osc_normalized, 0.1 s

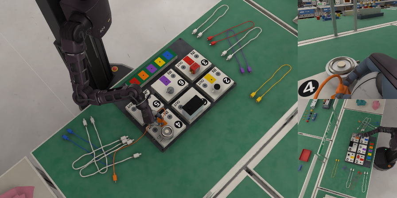R 560 -272 69, 63 28 -73, 42 -91 1, 4, tips 15 27 104, 14 50 105, 6 38 52, -9 36 47, -18 35 43. Base. Camera 836 -773 1486, -24 37 -90, 89 46 -5

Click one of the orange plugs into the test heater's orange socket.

[-0.004, 0.004, -0.018, 0.000, 0.000, 0.000, 1.00, 0.000, 0.000, 0.000, 0.000, 0.000, 0.000, 0.000, 0.000, 0.000, 0.000, 0.000, 0.000, 0.000, 0.000, 0.000, 0.000, 0.000, 0.000]
